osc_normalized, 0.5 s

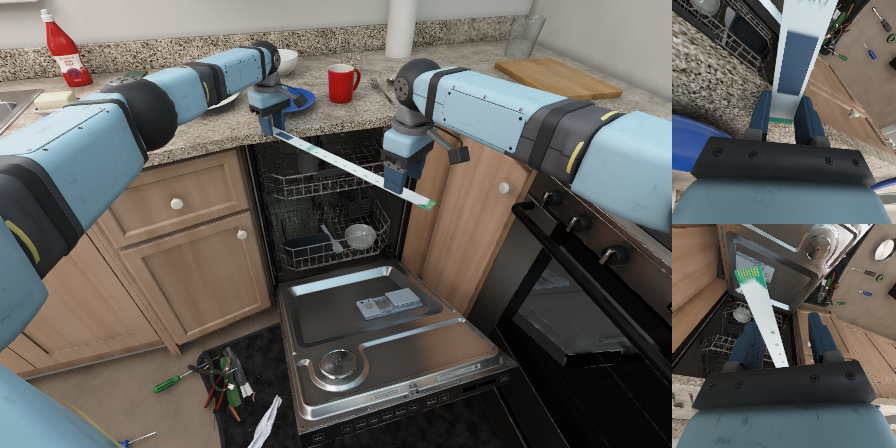R 664 187 1007, -1 0 -100, -98 20 1, 56. L 790 601 957, 0 0 -100, -98 22 0, 31. Camera 140 40 1368, 64 36 -67, 49 -87 0

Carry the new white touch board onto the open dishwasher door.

[0.035, 0.070, -0.067, -0.007, -0.010, -0.177, -0.18, 0.065, -0.078, 0.000, -0.007, -0.003, -0.158, 0.99]
